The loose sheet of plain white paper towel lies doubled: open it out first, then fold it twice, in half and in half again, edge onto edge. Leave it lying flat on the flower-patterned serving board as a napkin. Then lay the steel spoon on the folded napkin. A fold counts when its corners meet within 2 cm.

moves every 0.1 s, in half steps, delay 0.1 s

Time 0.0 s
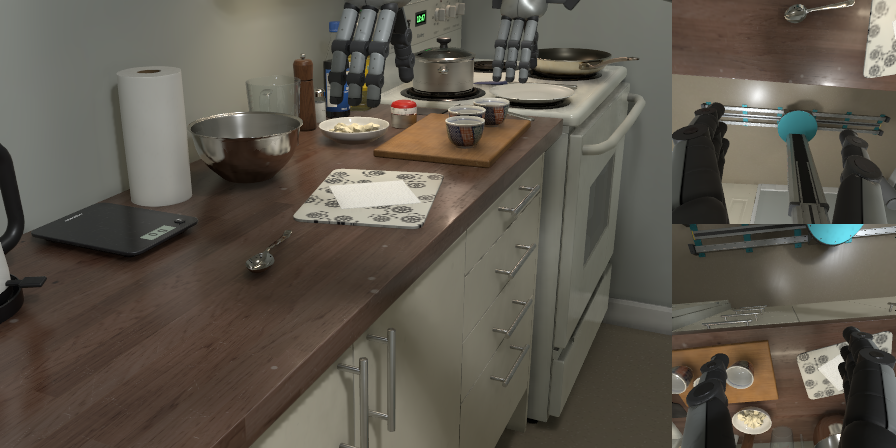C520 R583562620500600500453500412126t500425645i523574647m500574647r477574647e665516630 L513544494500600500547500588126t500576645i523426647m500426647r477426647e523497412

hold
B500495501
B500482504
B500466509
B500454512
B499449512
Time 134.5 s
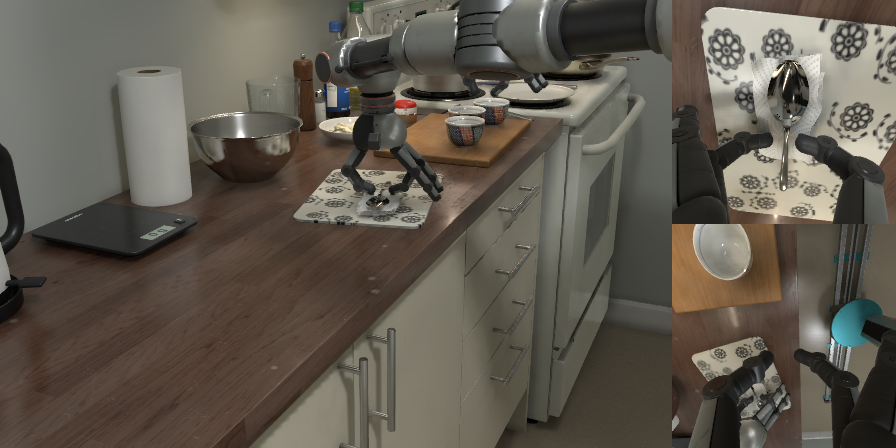C520 R569573630500600499588500453023t500479645i523602629m500519646r477602629e649534639 L519611590504600500403504523023t500521629i523404635m500481630r477404634e551536516

Li500496497r500498498
L500496500t500502500m500498500
L500476500t500503500m500497500r500498498
L501454497m500497500r500497497
L500442493
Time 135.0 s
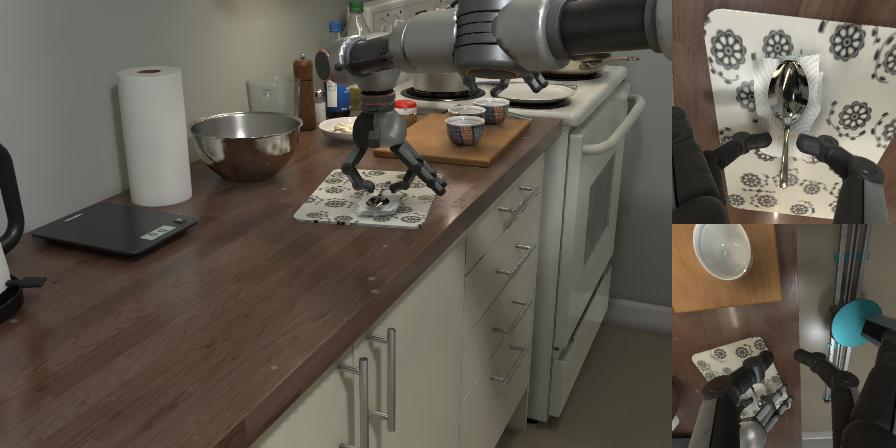C520 R569573630500600499588500453023t500479645i523602629m500519646r477602629e649534639 L519609590504600500403504523026t500523629i523397629m500479630r477400632e550534516

L500438483t500502500m500498500
L503440462t500507500m500493500
L505446436t500510502m500490502
L505448419
L505450409e453446404
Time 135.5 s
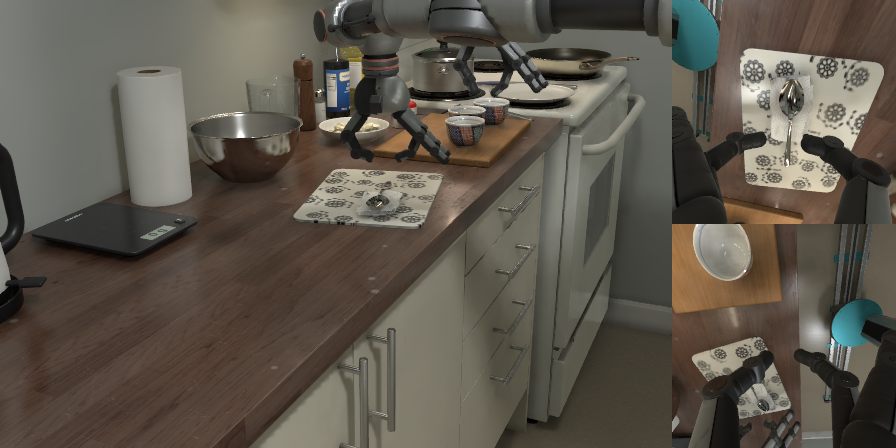C520 R569573630500600499588500453023t500479645i523602629m500519646r477602629e650534639 L519593582504600500403504523038t500528629i523397629m500472631r477400632e540522503

L507450405m500498500
L507450405
L507452408t500501500
L506456413
L504464429
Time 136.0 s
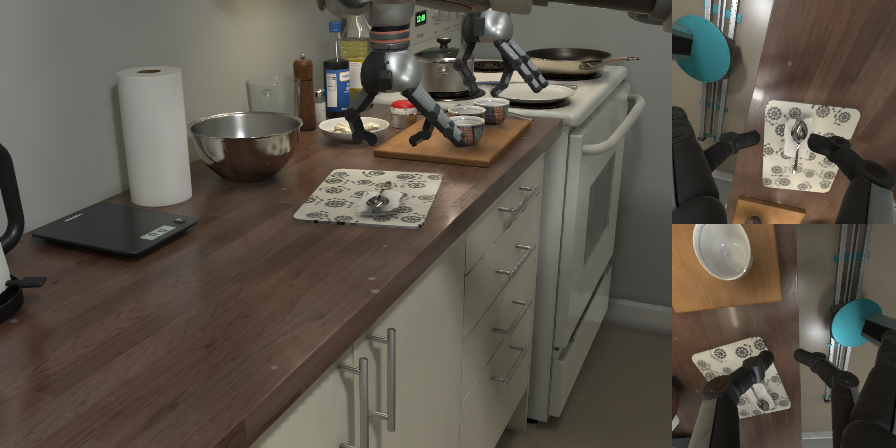C520 R569573630500600499588500453023t500479645i523602629m500519646r477602629e650534639 L521580557503600500403503523049t500534630i523397629m500467632r477400632e530509475

L504474449
L501486473
L500496493
hold
hold
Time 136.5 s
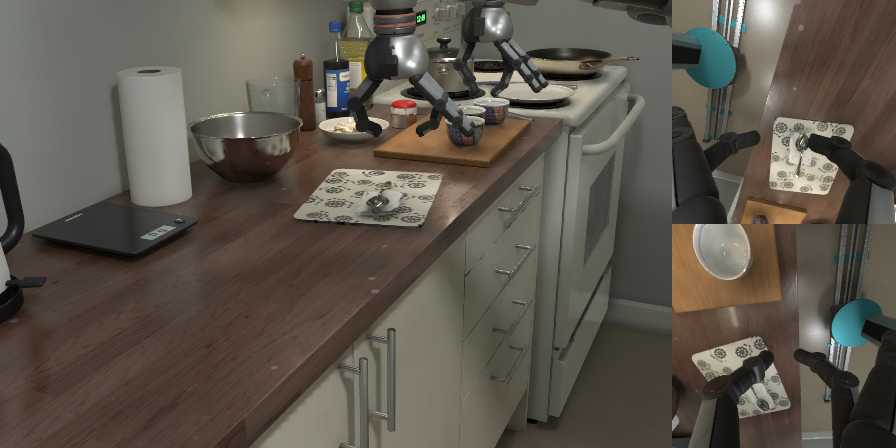C520 R569573630500600499588500453023t500479645i523602629m500519646r477602629e650534639 L522574545504600500403504523049t500534630i523397629m500467632r477400632e528505463

hold
hold
hold
hold
hold
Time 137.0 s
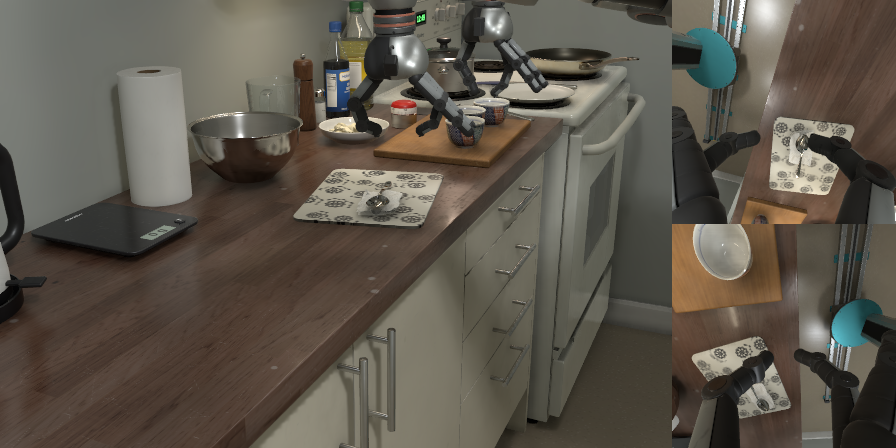C520 R569573630500600499588500453023t500479645i523602629m500519646r477602629e649534639 L522574545504600500403504523049t500534630i523397629m500467632r477400632e528505464

hold
hold
hold
hold
hold
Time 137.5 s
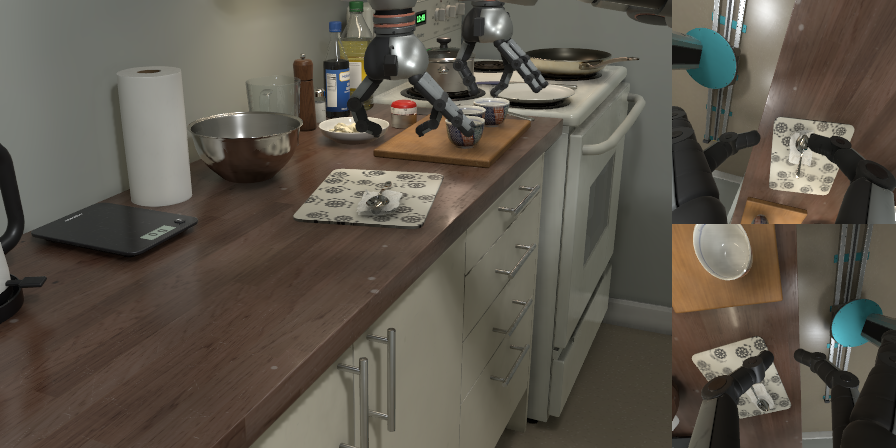C520 R569573630500600499588500453023t500479645i523602629m500519646r477602629e649534639 L522574545504600499403504523049t500534630i523397629m500467632r477400632e528505464

done
